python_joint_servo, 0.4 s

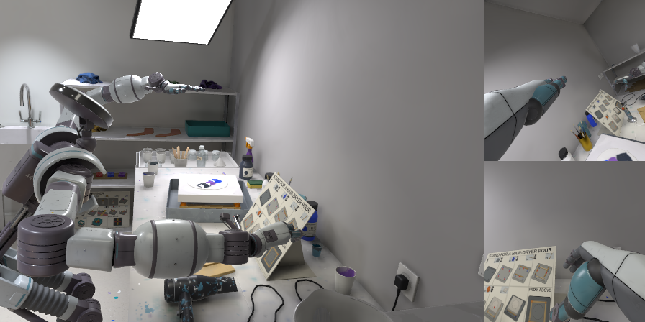R joints 113 107 -82 98 160 -26 -28, 640 -677 995, 52 58 -62, 85 -33 40, 92, tips 22 2 153, 30 114 155, 6 114 155. L joints 3 110 57 101 160 -46 -45, 690 264 1275, 26 -57 -78, -39 67 -62, 35, tips 73 -128 92, 38 -177 119, 6 -190 126. Torso joints 276. Base. Camera -20 -1553 1560, 49 83 -27, 87 -49 8
right.servo_j([1.976, 1.867, -1.436, 1.708, 2.797, -0.459, -0.482])
right.gripper.move(0.092)
right.move_thumb(0.022, 0.002, 0.153)
right.move_index(0.030, 0.114, 0.155)
right.move_middle(0.006, 0.114, 0.155)
left.servo_j([0.050, 1.926, 0.990, 1.758, 2.799, -0.799, -0.790])
left.gripper.move(0.035)
left.move_thumb(0.073, -0.128, 0.092)
left.move_index(0.038, -0.177, 0.119)
left.move_middle(0.006, -0.190, 0.126)
torso.move(0.276)
base.move(0.000, 0.000, 0.000)

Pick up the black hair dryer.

right.servo_j([2.267, 1.906, -1.601, 1.715, 2.635, -0.692, -0.628])
right.move_thumb(0.022, 0.001, 0.154)
left.servo_j([-0.175, 1.959, 1.249, 1.713, 2.855, -0.805, -0.866])
left.move_thumb(0.072, -0.128, 0.092)
left.move_index(0.038, -0.178, 0.119)
